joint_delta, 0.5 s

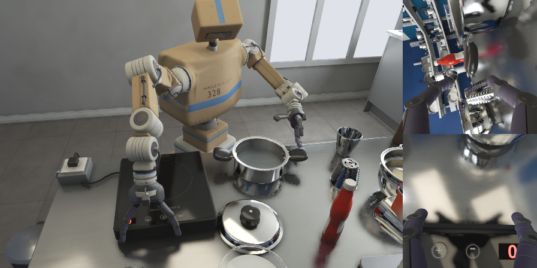R joints -28 137 -23 69 -16 32 -112, 445 -720 40, 34 -28 -90, -64 -77 1, 126, tips 0 -75 146, 0 74 146. L joints 58 9 -48 93 -30 -32 47, 556 -92 80, 60 -77 -22, -1 27 -96, 51, tips 0 34 146, 0 -33 147. Torso joints 315. Camera 893 -1002 715, -56 61 -56, 74 67 0

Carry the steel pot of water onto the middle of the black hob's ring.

R591516492643444430506500t500500500i500499500 L499502501504498499502501t500500500i500499500
